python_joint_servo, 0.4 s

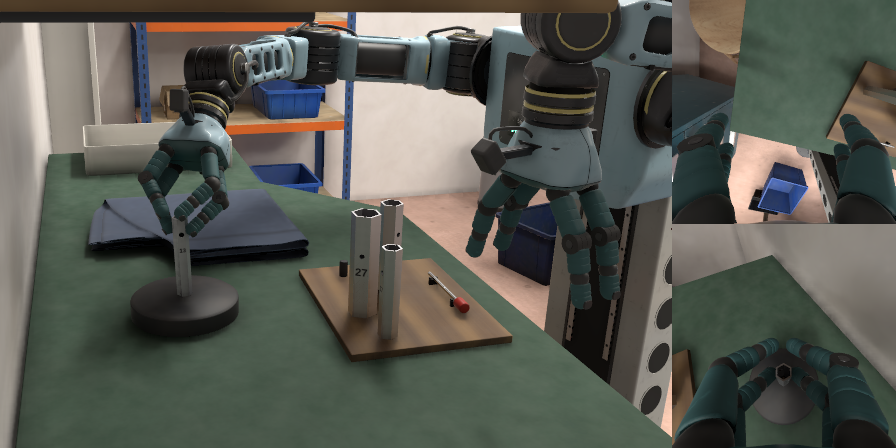R joints 94 27 -90 67 -80 45 -99, 692 -41 131, 50 54 -67, 72 -69 -2, 6, tips 19 -13 130, 19 10 129, -19 14 131, -19 -15 131. L joints 125 59 -113 91 -72 98 -60, 486 334 165, 0 0 -100, 0 -100 0, 112, tips 19 66 131, 19 -66 131, -19 -66 131, -19 66 131. Torso joints 562. Camera 1014 790 436, -52 -79 -33, -84 54 3
right.servo_j([1.636, 0.468, -1.579, 1.165, -1.397, 0.786, -1.726])
right.gripper.move(0.006)
right.move_thumb(0.019, -0.013, 0.130)
right.move_index(0.019, 0.010, 0.129)
right.move_middle(-0.019, 0.014, 0.131)
right.move_ring(-0.019, -0.015, 0.131)
left.servo_j([2.189, 1.033, -1.965, 1.588, -1.263, 1.712, -1.055])
left.gripper.move(0.112)
left.move_thumb(0.019, 0.066, 0.131)
left.move_index(0.019, -0.066, 0.131)
left.move_middle(-0.019, -0.066, 0.131)
left.move_ring(-0.019, 0.066, 0.131)
torso.move(0.562)

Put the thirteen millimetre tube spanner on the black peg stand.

right.servo_j([1.633, 0.468, -1.579, 1.164, -1.397, 0.784, -1.727])
right.gripper.move(0.036)
right.move_thumb(0.019, -0.026, 0.131)
right.move_index(0.019, 0.026, 0.131)
right.move_middle(-0.019, 0.026, 0.131)
right.move_ring(-0.019, -0.026, 0.131)
